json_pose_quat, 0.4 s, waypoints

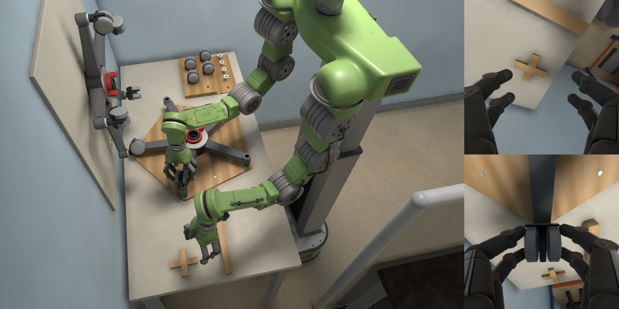R 485 -2 105, 5 18 -98, -93 36 2, 42, tips 18 -28 145, 18 31 147, -18 30 146, -18 -28 146. L 481 301 139, 19 6 -98, -30 95 0, 78, tips 18 47 146, 18 -47 147, -18 -47 146, -18 47 147. Base. Camera 499 719 1259, -16 -54 -82, -96 28 1
{"right": {"position": [0.485, -0.002, 0.105], "rotation": [0.074, -0.560, 0.823, 0.061], "gripper": 0.042, "thumb": [0.018, -0.028, 0.145], "index": [0.018, 0.031, 0.147], "middle": [-0.018, 0.030, 0.146], "ring": [-0.018, -0.028, 0.146]}, "left": {"position": [0.481, 0.301, 0.139], "rotation": [0.100, -0.152, 0.983, 0.016], "gripper": 0.078, "thumb": [0.018, 0.047, 0.146], "index": [0.018, -0.047, 0.147], "middle": [-0.018, -0.047, 0.146], "ring": [-0.018, 0.047, 0.147]}, "base": [0.000, 0.000, 0.000]}

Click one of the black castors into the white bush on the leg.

{"right": {"position": [0.484, -0.003, 0.123], "rotation": [0.069, -0.559, 0.824, 0.055], "gripper": 0.052, "thumb": [0.018, -0.034, 0.146], "index": [0.018, 0.035, 0.146], "middle": [-0.018, 0.036, 0.146], "ring": [-0.018, -0.035, 0.146]}, "left": {"position": [0.482, 0.301, 0.139], "rotation": [0.100, -0.150, 0.984, 0.015], "thumb": [0.018, 0.048, 0.146], "index": [0.018, -0.048, 0.147]}}
